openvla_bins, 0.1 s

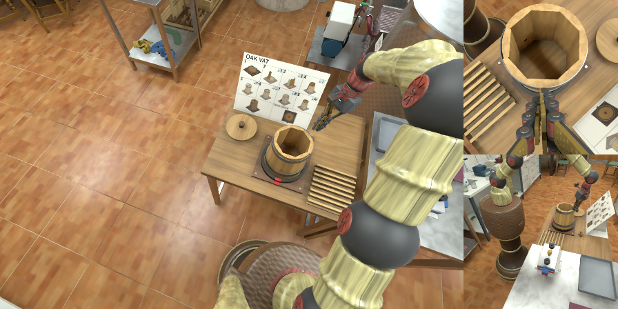R 353 -112 860, -25 55 80, -49 -78 38, 0. Base. Camera 1763, 0 -44 -90

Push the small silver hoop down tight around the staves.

127 130 134 128 128 127 0 128 128 128
